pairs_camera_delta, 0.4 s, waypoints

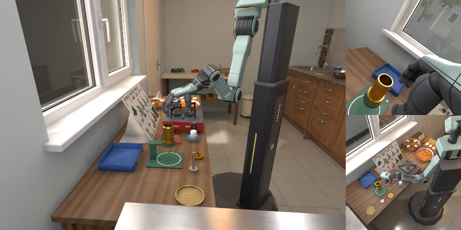R 13 -2 984, -24 94 23, -96 -20 -18, 54, tips 19 20 148, 31 92 150, 8 93 149, -13 48 80. Base. Camera 561, -1 -94 -35

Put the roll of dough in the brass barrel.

position x=+25 y=+1 z=+43 rotation rx=+5.4 ry=-23.6 rz=+3.8 grip=-1 thumb thumb_x=+0 thumb_y=+0 thumb_z=+0 index index_x=+0 index_y=+0 index_z=+0 middle middle_x=+0 middle_y=+0 middle_z=+0 ring ring_x=+0 ring_y=+0 ring_z=-1
